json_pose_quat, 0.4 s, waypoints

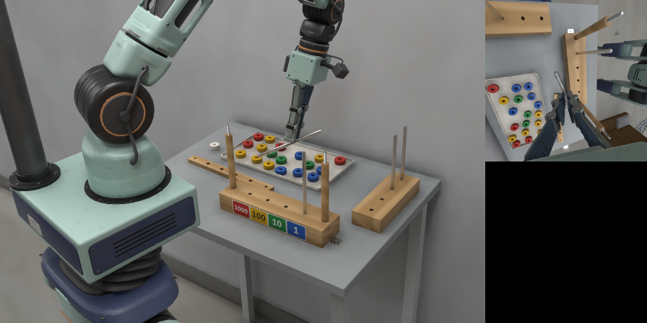R 465 32 180, -29 6 -95, -91 -34 26, 7. Base. Camera -379 -819 781, 55 68 -49, 75 -66 -7
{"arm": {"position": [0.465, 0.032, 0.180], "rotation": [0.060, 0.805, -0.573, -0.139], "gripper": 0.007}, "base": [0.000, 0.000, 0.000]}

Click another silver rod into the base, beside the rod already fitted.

{"arm": {"position": [0.445, 0.021, 0.187], "rotation": [0.185, 0.708, -0.682, -0.015], "gripper": 0.000}}
